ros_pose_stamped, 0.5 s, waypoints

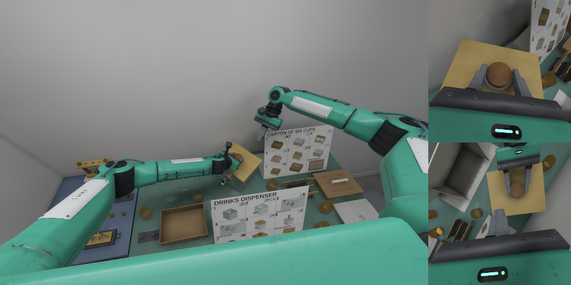R 607 -294 333, -27 30 -92, 75 66 -1, 0. L 610 -204 187, 53 -64 -56, -76 -65 2, 50. Base. Camera 134 -13 898, 64 -8 -76, -13 -99 0
right_pose: {position: {x: 0.6069, y: -0.2941, z: 0.3330}, orientation: {x: -0.406, y: -0.890, z: -0.080, w: 0.189}}
right_gripper: {position: 0.0000}
left_pose: {position: {x: 0.6102, y: -0.2038, z: 0.1869}, orientation: {x: 0.804, y: -0.365, z: 0.422, w: 0.207}}
left_gripper: {position: 0.0498}
base: {forward: 0.0000, left: 0.0000, turn_left: 0.000}

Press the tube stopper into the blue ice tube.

right_pose: {position: {x: 0.6071, y: -0.2942, z: 0.3328}, orientation: {x: -0.406, y: -0.890, z: -0.080, w: 0.189}}
left_pose: {position: {x: 0.6101, y: -0.2038, z: 0.2003}, orientation: {x: 0.804, y: -0.366, z: 0.422, w: 0.207}}
left_gripper: {position: 0.0402}
base: {forward: -0.0001, left: 0.0001, turn_left: 0.000}
